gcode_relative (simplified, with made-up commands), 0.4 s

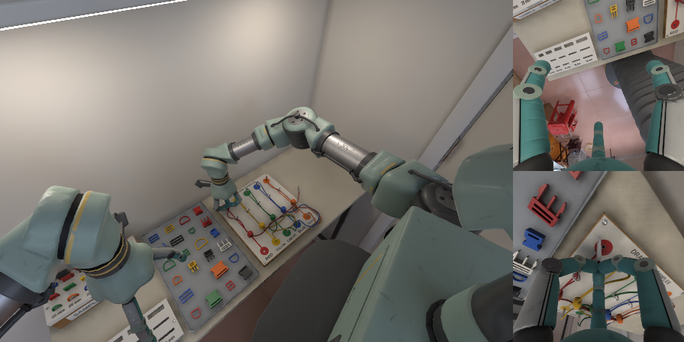R 563 -185 800, -8 -4 -100, -3 -100 4, 0, tips 0 -9 133, 8 4 131, -5 4 133. L 405 172 1070, 0 0 -100, 0 -100 0, 142, tips 0 82 147, 71 -41 147, -71 -41 147. Base. Camera 159 149 1537, 43 -54 -73, -78 -62 -1

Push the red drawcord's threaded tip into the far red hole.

T1 G91 G1 X7.6 Y2.5 Z17.0 A3.2 B-6.6 C-0.1 S0.0
